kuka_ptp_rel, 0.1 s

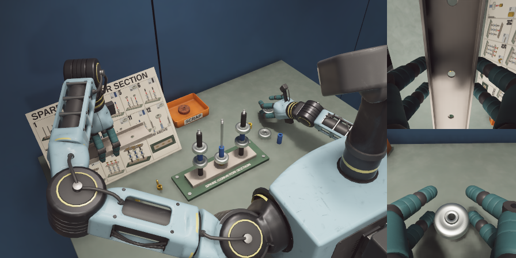R joints 15 34 -23 94 10 -35 120, 647 -272 51, 90 7 -44, 8 -100 0, 32, tips 19 -24 131, 19 24 131, -19 28 132, -19 -29 132. L joints 126 60 -114 86 -73 98 29, 495 363 276, 0 0 -100, 100 9 0, 50, tips 19 33 131, 19 -33 131, -19 -33 131, -19 33 130. Torso joints 725. Base. Camera -211 439 941, 67 -31 -68, -45 -89 -4

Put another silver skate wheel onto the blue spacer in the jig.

R: PTP_REL {A1 0.08, A2 -0.43, A3 0.36, A4 3.62, A5 -0.54, A6 -3.86, A7 0.34}
R: GRIP(32.9)
R: SET_middle({middle_x 0.0, middle_y -0.9, middle_z 0.0})
R: SET_ring({ring_x 0.0, ring_y 1.3, ring_z -1.1})
L: GRIP(35.1)
